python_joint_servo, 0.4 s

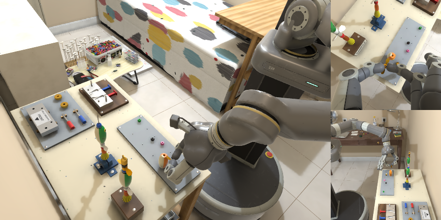R joints -58 93 -87 114 61 73 92, 571 -133 92, 8 -48 -87, -97 -23 3, 4, tips 0 -16 158, 30 107 169, 0 11 160, -30 109 169. Torso joints 762. Base. Camera 888 0 623, -62 -34 -71, -56 82 9
arm.servo_j([-1.009, 1.628, -1.524, 1.996, 1.065, 1.282, 1.609])
arm.gripper.move(0.004)
arm.move_thumb(0.000, -0.016, 0.158)
arm.move_index(0.030, 0.107, 0.169)
arm.move_middle(0.000, 0.011, 0.160)
arm.move_ring(-0.030, 0.109, 0.169)
torso.move(0.762)
base.move(0.000, 0.000, 0.000)

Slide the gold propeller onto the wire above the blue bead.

arm.servo_j([-0.842, 1.514, -1.611, 1.880, 0.920, 1.330, 1.570])
arm.gripper.move(0.000)
arm.move_thumb(0.000, -0.012, 0.156)
arm.move_middle(0.000, 0.007, 0.158)
arm.move_ring(-0.030, 0.107, 0.170)
